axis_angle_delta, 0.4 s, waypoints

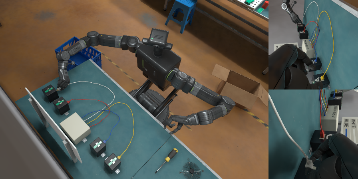R 664 -348 47, 70 0 -71, 0 100 1, 5, tips 15 32 124, 16 60 125, 7 45 63, -10 42 56, -22 42 51. L 396 395 178, 71 0 -71, -1 100 0, 16, tips 15 -25 124, 15 -69 125, 6 -43 74, -10 -40 66, -22 -39 59. Base. Camera 943 493 1221, -47 -34 -82, -70 70 11

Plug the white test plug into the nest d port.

right position: 0.8 -0.1 0.0; rotation: -0.12 0.76 -0.64 0.4; gripper: 0.0; thumb: 0.2 1.4 -0.4; index: 0.2 -1.4 -0.5; middle: 0.0 0.0 0.0; ring: -0.1 0.0 0.0; little: 0.0 0.0 0.0
left position: 0.0 0.0 0.0; rotation: -1.00 -0.05 0.02 0.1; gripper: 1.6; thumb: 0.0 0.0 0.0; index: 0.0 0.1 0.0; middle: 0.0 -0.1 0.0; ring: 0.0 -0.1 0.0; little: 0.0 -0.1 0.0
base: 0.0 0.0 0.0
